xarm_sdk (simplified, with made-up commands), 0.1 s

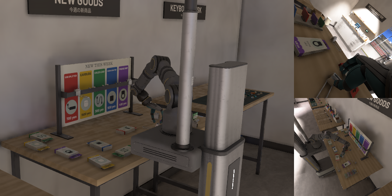R 372 -317 50, -10 -4 -99, -94 -33 10, 29, tips 13 19 105, 18 61 106, 4 60 105. Base. Camera -682 1275 622, 57 -79 -22, -81 -59 3
arm.set_servo_cartesian([372.2, -316.9, 50.1, 174.0, -0.1, -70.7])
arm.set_gripper_position(305)
arm.move_thumb(12.7, 18.8, 104.5)
arm.move_index(18.2, 60.5, 105.5)
arm.move_middle(3.6, 60.0, 105.4)
base.move(0.0, 0.0, 0.0)

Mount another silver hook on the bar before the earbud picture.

arm.set_servo_cartesian([373.1, -317.0, 27.7, 173.7, 0.0, -70.3])
arm.set_gripper_position(307)
arm.move_thumb(12.8, 18.5, 104.5)
